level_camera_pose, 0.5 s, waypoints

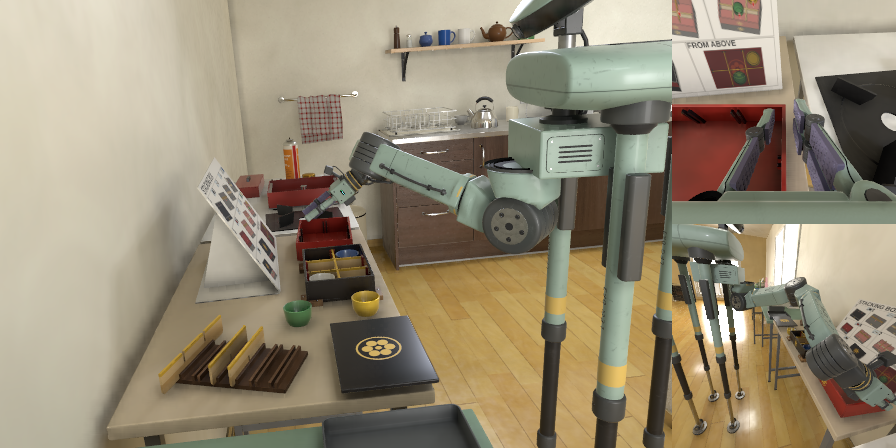R -105 420 1558, -82 57 -2, -2 0 100, 24. Base. Camera 1290, -2 28 96, 100 7 0
R474605640418557498498500600024 B500500500

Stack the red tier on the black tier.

R474612640
